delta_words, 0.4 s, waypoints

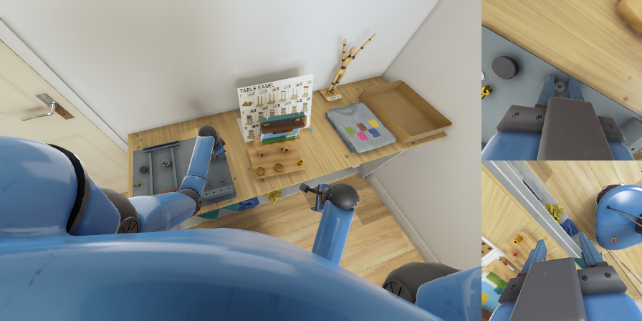R 309 704 205, 8 97 24, -22 25 -94, 66. L -108 830 501, 17 98 12, 59 0 -81, 28. Base. Camera 1593, 0 88 48, 100 0 0

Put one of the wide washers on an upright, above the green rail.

R right 0 L left 1 up 3 tipaway 0 close 28 B500500500
